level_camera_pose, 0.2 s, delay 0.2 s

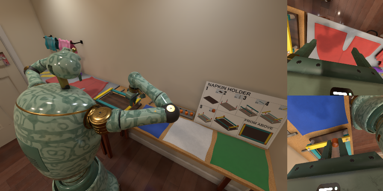R -77 553 702, -13 98 11, -58 2 -81, 21. L -574 497 980, 0 100 0, -88 0 47, 110. Base. Camera 687, 0 57 82, 100 0 0
R481638426487598511442502419021 L356624495500600500412500547110 B500500500

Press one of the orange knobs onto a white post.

R467640422485598510448500415000
